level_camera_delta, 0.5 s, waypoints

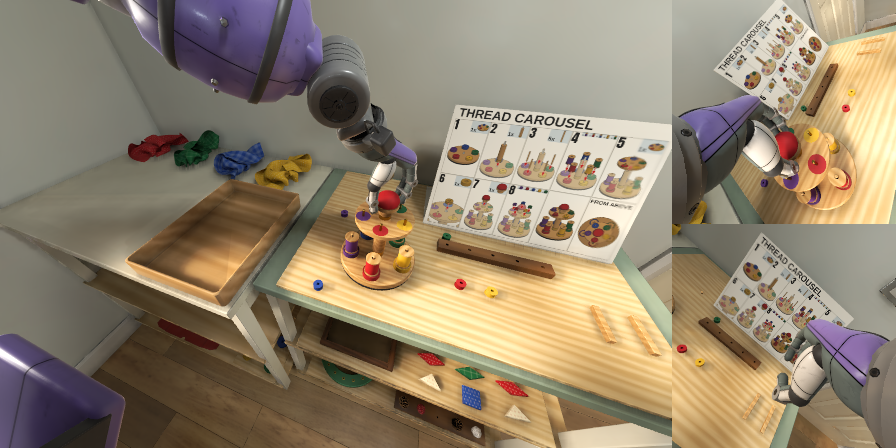R 466 204 199, 0 100 0, 17 0 99, 12, tips 17 28 106, 18 66 108, 6 43 74, -10 40 66. L 95 253 332, -1 100 0, -83 -1 -55, 47, tips 15 -15 125, 24 -77 125, 7 -78 125, -10 -40 66. Base. Head 20 43. Camera 436, 0 68 73, 100 0 0

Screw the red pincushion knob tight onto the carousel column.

R500500500500500500501t500500500i499500500m500500500r500500500 L500500501501404500499t500500500r500500501 B500500500
